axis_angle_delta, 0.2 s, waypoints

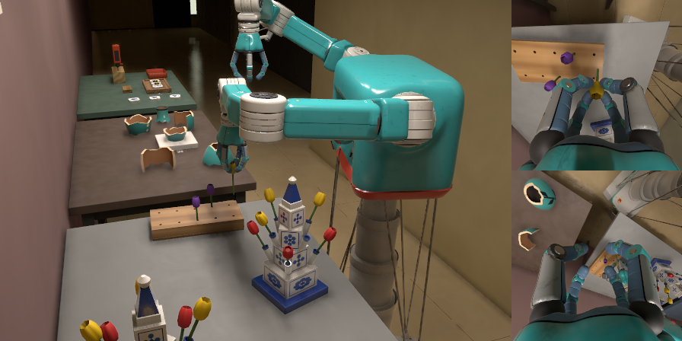R 381 -168 371, 0 -1 -100, -2 100 -1, 39, tips 0 -26 123, 26 0 123, 0 27 123, -26 0 123. L 430 29 163, 2 -2 -100, -50 -87 1, 17, tips 0 15 123, 15 0 123, 0 -15 123, -15 0 123. Base. Camera 386 1239 679, -2 -92 -40, -100 2 0

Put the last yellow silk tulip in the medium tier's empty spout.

right position: 0.0 0.0 0.0; gripper: 3.9; thumb: 0.0 0.0 0.0; index: 0.0 0.0 0.0; middle: 0.0 0.0 0.0; ring: 0.0 0.0 0.0
left position: -2.0 2.7 4.6; rotation: -0.86 -0.50 0.02 1.7; gripper: 0.2; thumb: 0.0 -0.2 -0.1; index: -0.4 0.0 -0.2; middle: 0.0 0.5 -0.2; ring: 0.5 0.0 -0.2
